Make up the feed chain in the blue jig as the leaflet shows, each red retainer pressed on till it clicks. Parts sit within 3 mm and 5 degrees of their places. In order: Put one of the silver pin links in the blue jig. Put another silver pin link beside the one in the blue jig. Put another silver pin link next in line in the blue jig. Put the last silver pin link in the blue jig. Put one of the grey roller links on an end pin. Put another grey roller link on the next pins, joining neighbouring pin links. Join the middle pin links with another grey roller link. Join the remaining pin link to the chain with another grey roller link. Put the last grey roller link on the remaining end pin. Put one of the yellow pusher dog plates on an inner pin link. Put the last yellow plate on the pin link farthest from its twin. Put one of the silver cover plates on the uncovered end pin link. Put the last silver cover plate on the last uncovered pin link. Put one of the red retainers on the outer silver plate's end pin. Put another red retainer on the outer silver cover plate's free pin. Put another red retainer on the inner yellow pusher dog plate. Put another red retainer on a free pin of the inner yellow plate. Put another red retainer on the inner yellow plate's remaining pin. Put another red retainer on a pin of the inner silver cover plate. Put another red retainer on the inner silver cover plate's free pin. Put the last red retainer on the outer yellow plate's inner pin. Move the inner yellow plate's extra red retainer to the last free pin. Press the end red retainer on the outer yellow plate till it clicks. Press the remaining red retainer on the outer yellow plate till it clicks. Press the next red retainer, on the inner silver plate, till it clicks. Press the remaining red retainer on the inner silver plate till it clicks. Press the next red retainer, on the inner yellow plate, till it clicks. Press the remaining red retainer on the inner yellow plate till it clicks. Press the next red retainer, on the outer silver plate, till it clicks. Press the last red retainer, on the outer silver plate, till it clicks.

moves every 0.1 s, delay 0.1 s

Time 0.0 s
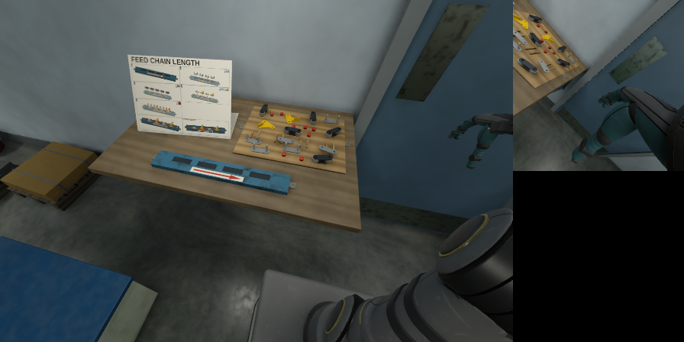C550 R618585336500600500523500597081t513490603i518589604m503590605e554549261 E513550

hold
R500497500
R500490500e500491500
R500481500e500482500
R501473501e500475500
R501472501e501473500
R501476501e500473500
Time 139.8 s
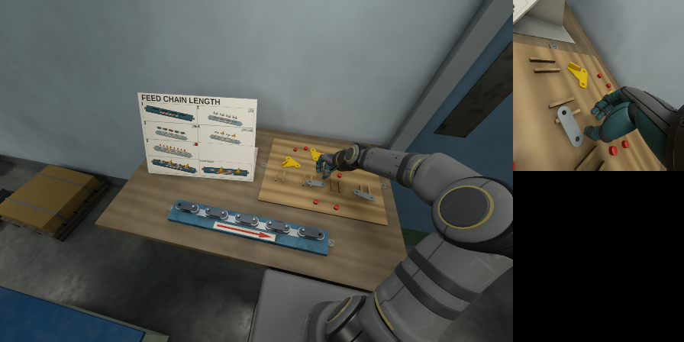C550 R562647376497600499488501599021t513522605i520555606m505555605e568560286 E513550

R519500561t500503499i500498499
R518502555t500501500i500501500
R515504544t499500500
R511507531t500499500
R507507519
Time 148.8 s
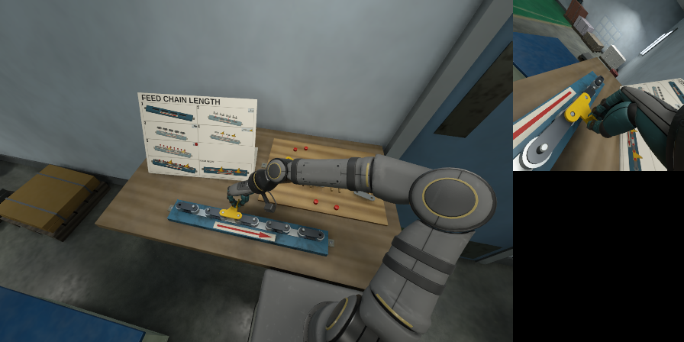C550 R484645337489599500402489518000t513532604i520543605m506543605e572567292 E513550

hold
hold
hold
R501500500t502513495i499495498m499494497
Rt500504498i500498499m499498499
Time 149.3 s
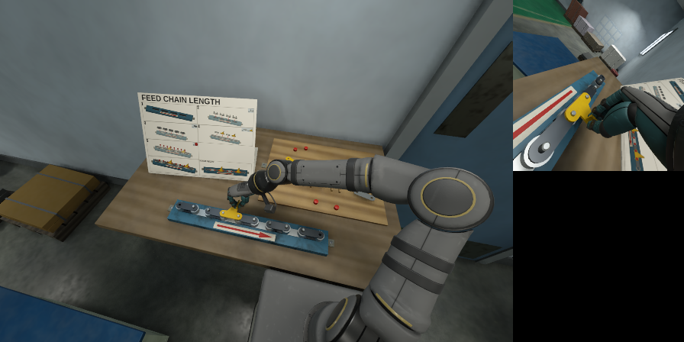C550 R484646337488599500402489518000t513532604i520543605m506543605e572567292 E513550

R501501500t500499500i500501500m500501500
Rt500499500m500501500
Rt500498500i500502500m500502500
Rt500498500i500502500m500502500
Rt500494500i500507500m500507500
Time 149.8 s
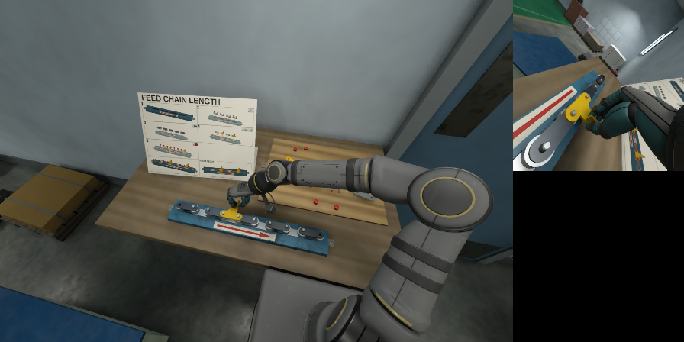C550 R484646337488599500402489518004t513529604i520545606m506545606e572567292 E513550

Rt500495500i500507500m500508500
Rt500498500
hold
R501496500
R501491500
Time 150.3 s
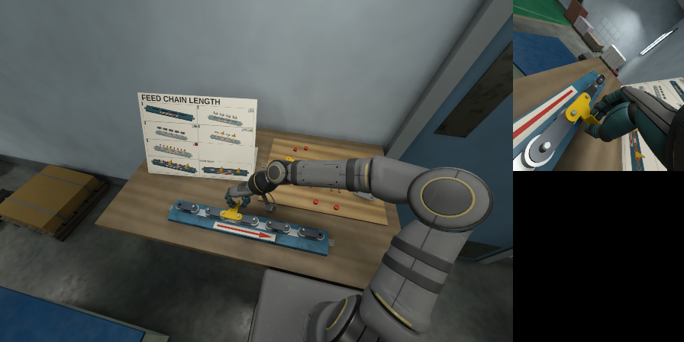C550 R484646337488599500402489518015t513525604i520553606m506553606e572567292 E513550

R503486503501502500500t499499500i500502500m499502500
R507481508501506499500
R514483517500513498500
R523488528499520496500
R531495538498528495500
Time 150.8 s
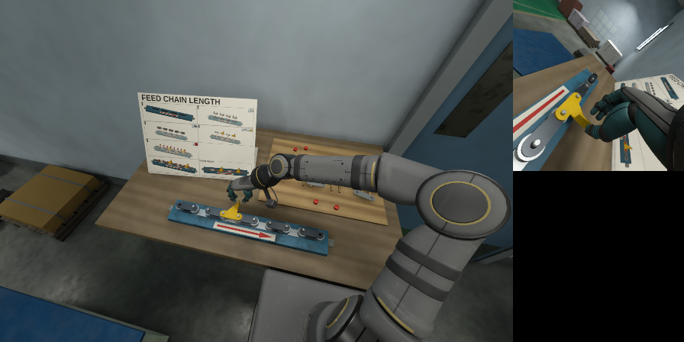C550 R488640341491600502405491530018t513524604i520555606m505555606e570562287 E513550

R538499547498534495500
R542499551498535495500
R544499554498532495500
R545498554498525496500
R545499555499516497500
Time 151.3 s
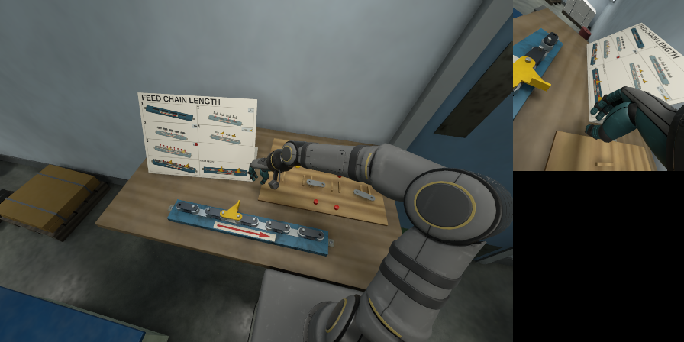C550 R503640360498600500426498567018t512524604i520555606m505555606e563557284 E513550

R545500554500509498500
R545502554500504499500
R543509551
R540518547
R532524537
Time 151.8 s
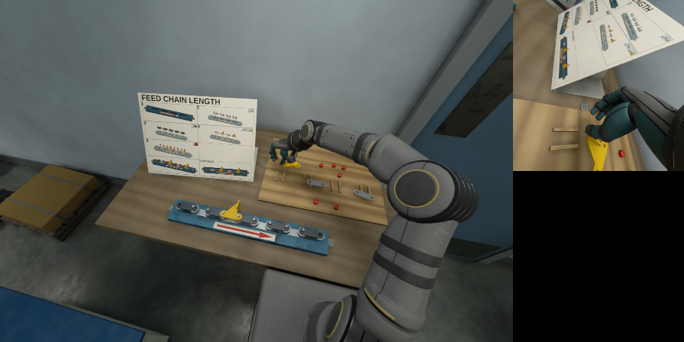C550 R523642384500600499433500575018t512524604i520555606m505555606e566568297 E513550

R523523526
R514516516
R507509508
hold
hold
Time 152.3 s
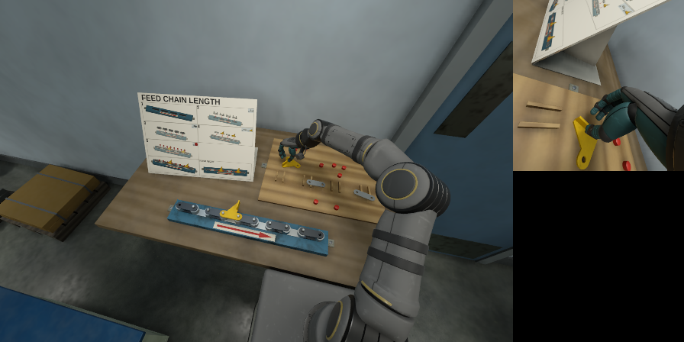C550 R529648391500600499433500575018t512524604i520555606m505555606e568576302 E513550

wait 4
R500502499
R500506499
R500512498
R500515498
R500514499
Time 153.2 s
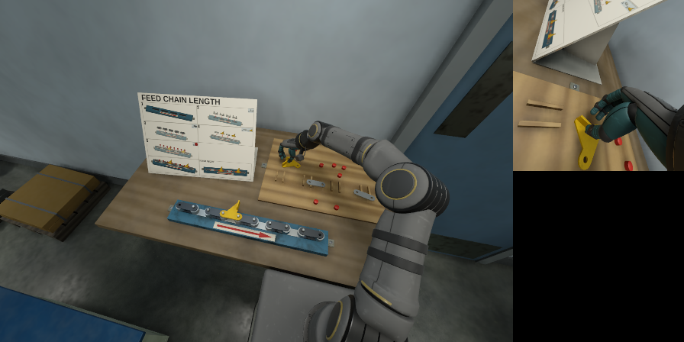C550 R529650391500600500433500575018t512524604i520555606m505555606e568577302 E513550

R500511500t500503500i500496500m500497500
R500506500t500505500i500494500m500494500
R501503500i500494500
Rt500504500i500494499m500494499
Rt500504500i500494499m500494499
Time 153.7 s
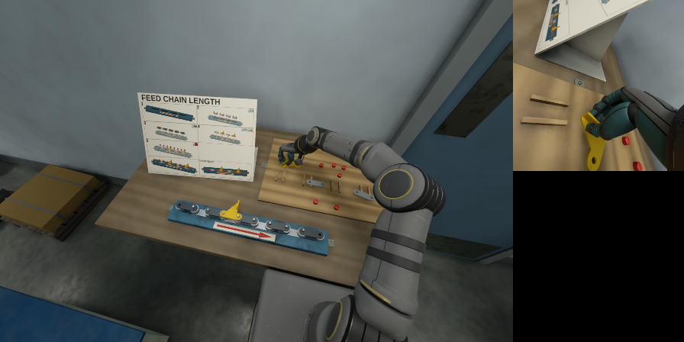C550 R529655391500600500433500575009t513528604i520550606m505550606e568578303 E513550

Rt500504500i500494500m500495500
R500500500t500504500m500496500
Rt500502499i499499499m500499499
Rt501508497i498497498m500497498
Rt502514495i498495497m500495497
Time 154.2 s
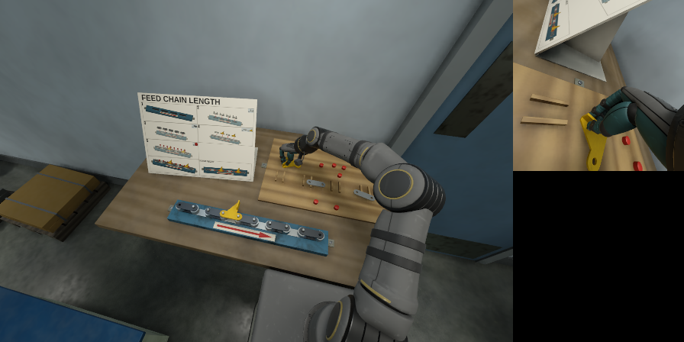C550 R529655391500600500433500575001t512531605i520544606m505545605e568579303 E513550

Rt502516494i498493497m500494497
Ri498492497m499493496
hold
R501496499500502500500
R501491498500504500500m500493497
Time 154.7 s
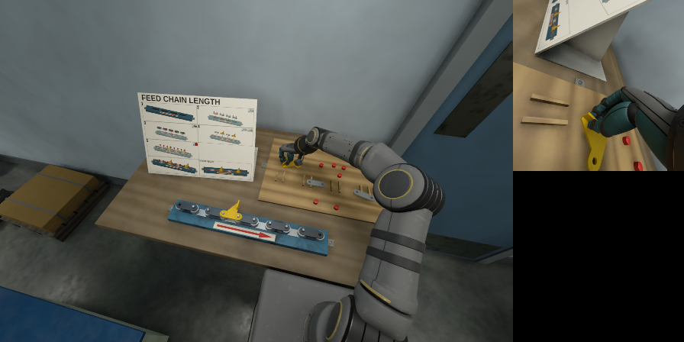C550 R529655391500600500434500575000t513533604i519544605m504545605e568578303 E513550

R502482496500509500500
R502472493501515500500
R503464490500522500500
R503460487500528499500
R503464486500532499500
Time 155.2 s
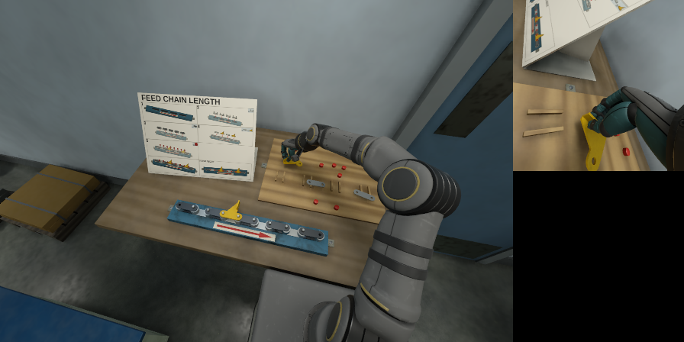C550 R530644388500600500453500588000t513533604i519544605m505545605e562566296 E513550

R503473486500534499500
R504483486500534500500
R504491486500534500500
R504495486500534499500
R504498486500535499500
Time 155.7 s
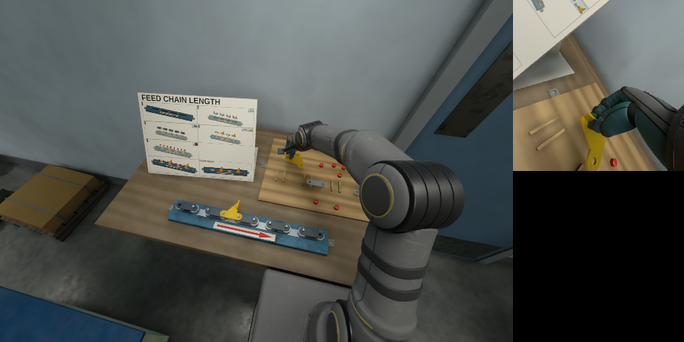C550 R531637382500600500496500600000t513533604i519544605m505545605e548556287 E513550

R504499486500535499500
R505499486500535499500
R505499486500534498500
R505500486500534498500
R504500486500534498500
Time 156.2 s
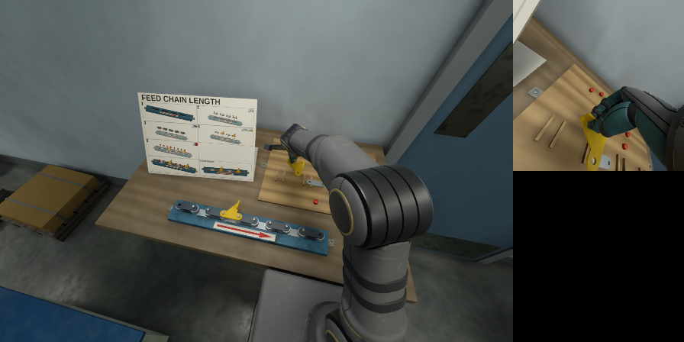C550 R533636376501600499549500587000t513533604i519544605m505545605e533554282 E513550

R504500486499535498500
R504500487499535499500e489507507
R504500486499535499500
R504500486499534499500
R504500486499534499500
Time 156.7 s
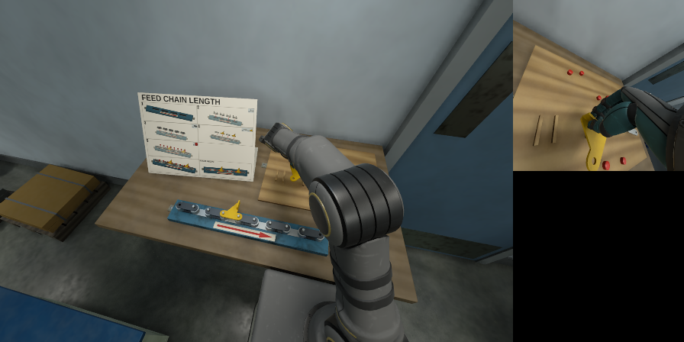C550 R534636370502600498585499552000t513533604i519544605m505545605e528557285 E513550

R504500486499534499500
R505500486499534499500
R505500486499534499500
R504500486499534500500
R504500487499532500500
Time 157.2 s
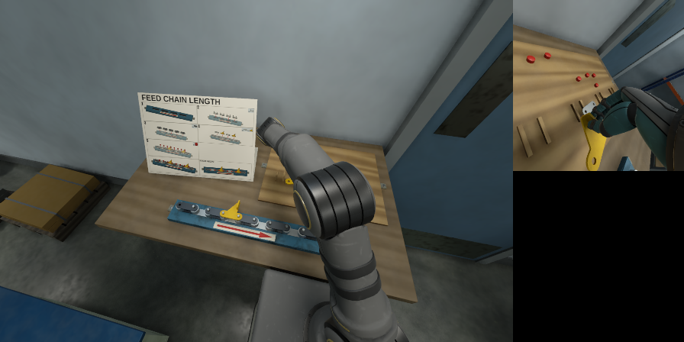C550 R536636365502600497599499510000t513533604i519544605m505545605e525561289 E513550

R504499488499529500500
R504499490499524500500
R503499493499517500500
R502500496499511500500
hold
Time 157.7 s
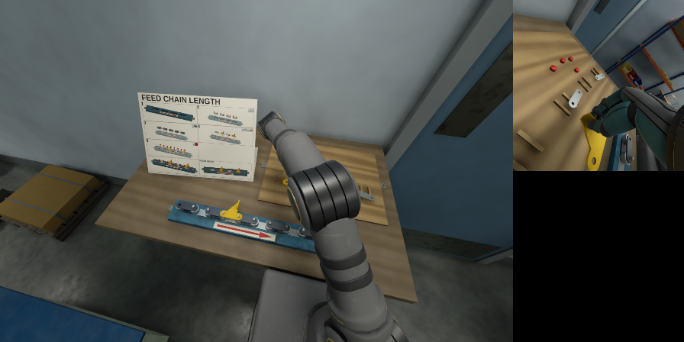C550 R537636360500600496596498473000t513533604i519544605m505545605e524565293 E513550

hold
hold
B499500500
B491498500
B477496500
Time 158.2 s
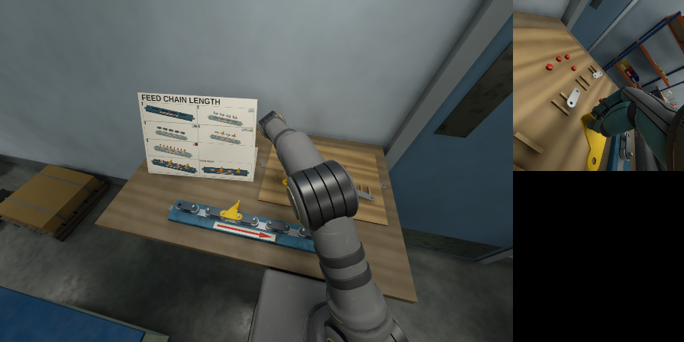C550 R537636360500600495596498471000t513533604i519544605m505545605e524565294 E513550

B462493500
R501497496 B451491500
B446490500
Rt501514495i499493497m499492496 B446490500
B453491500
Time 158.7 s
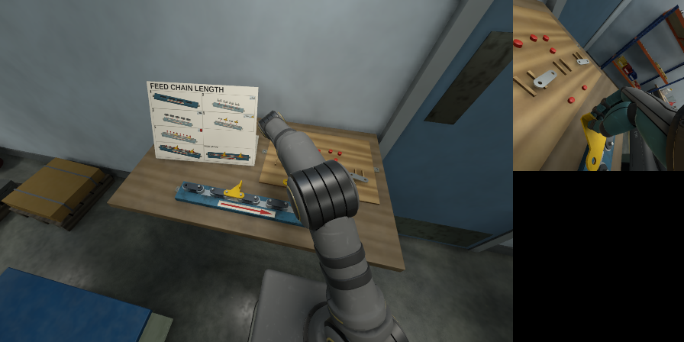C550 R535634354500600495596498471000t513533604i519544605m505545605e522563291 E513550

B465494499
B481497500
Rt501515494i498495498m500493496
hold
hold
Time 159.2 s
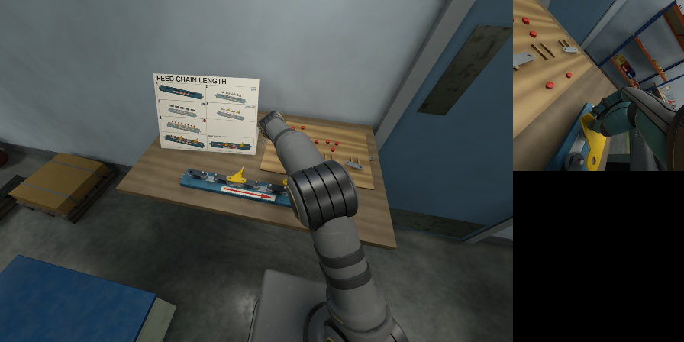C550 R535635363500600495596498471000t512533604i520544605m506544605e522564297 E513550

hold
hold
hold
R501504500
R500508500
R500512501
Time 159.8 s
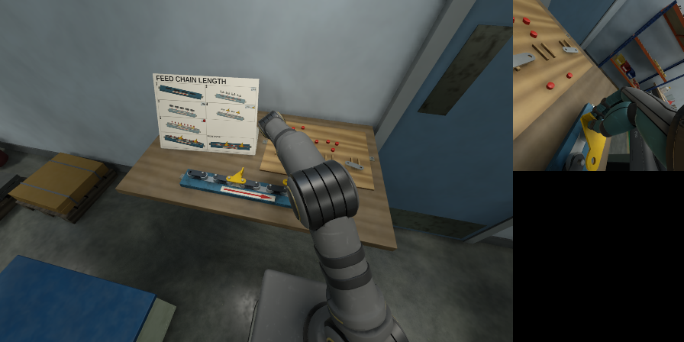C550 R535636362500600495596498471000t512533604i519544605m506544605e522565296 E513550

R501512501
R501508500
hold
Ri499493497m498492495
hold
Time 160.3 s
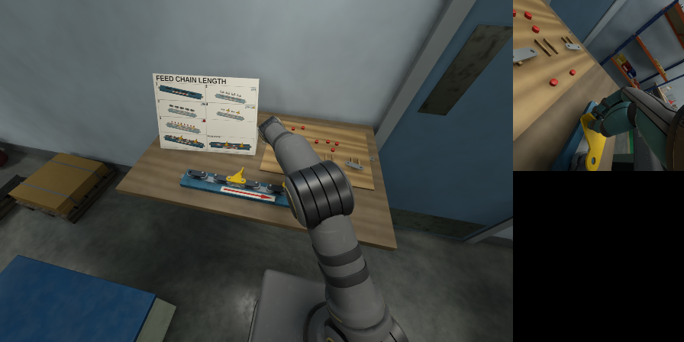C550 R535640362500600495596498471000t512533604i519544605m506544605e521566297 E513550

hold
Ri499494498m500493497
hold
hold
R501500500501498501500i498495498m499492495
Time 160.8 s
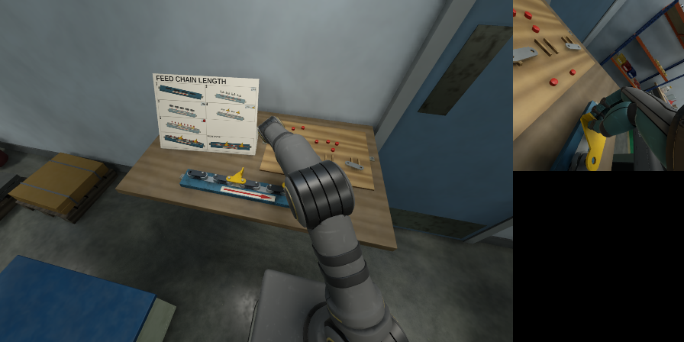C550 R535640362500600495596498471000t512533604i521544605m506545605e521566297 E513550

R500501499501497501500
R500502499501495502500
R499502499501495502500
R500501499
hold
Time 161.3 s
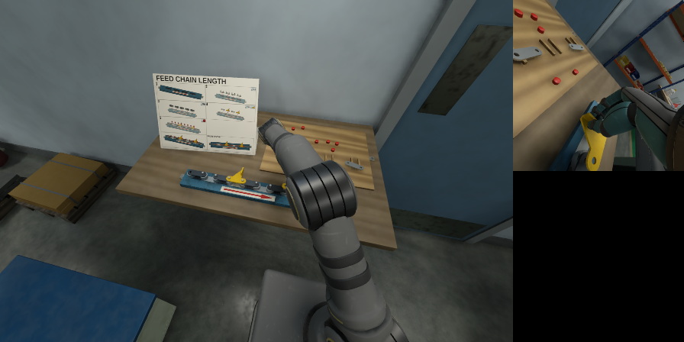C550 R534640362499600496597500475000t512533604i520544605m506544605e522564296 E513550

hold
hold
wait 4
R501501500500501499500t502514495i498494498
R501502500
R501504500
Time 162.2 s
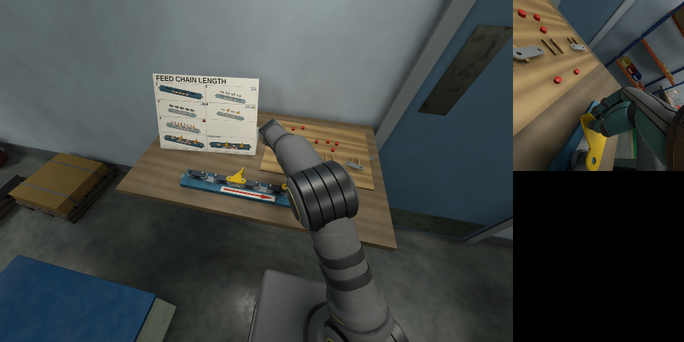C550 R534641362499600497597500476000t513533604i520544606m506544605e521564295 E513550

R501505500
R501506500
R500506500i499493496
hold
R501503500
